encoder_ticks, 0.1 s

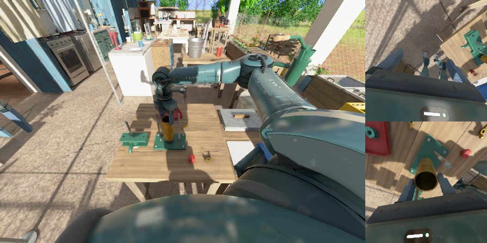R joints 94 47 -101 94 -88 82 128, 495 -237 179, 0 0 -100, -99 -17 0, 57. L joints 109 37 -99 76 104 -96 38, 541 232 329, 0 0 -100, 0 -100 0, 110. Torso joints 423. Base. Head -35 43. Camera 97 -48 576, 59 -42 -69, -58 -82 0
3113,2579,904,3119,1045,2977,3499,57,3288,2473,923,2913,3231,951,2484,110,423,0,0,2048,1647,2542

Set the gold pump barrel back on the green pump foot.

3131,2574,868,3118,1056,2953,3499,47,3296,2470,926,2906,3235,942,2481,110,415,0,0,2048,1648,2542
